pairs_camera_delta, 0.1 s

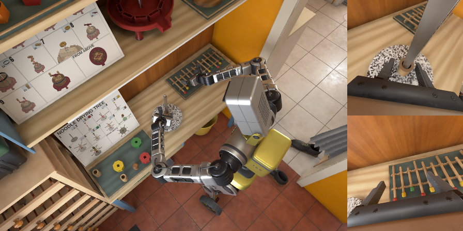R 105 -260 1624, -49 -23 84, 75 -60 28, 110. L -44 -12 1574, 22 -38 90, 96 23 -14, 56. Base. Camera 1471, -2 -44 -90

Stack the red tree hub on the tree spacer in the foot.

R: position x=+0 y=+0 z=+0 | L: position x=-1 y=+2 z=-2 | base forward=+0 left=+0 turn_left=+0.0
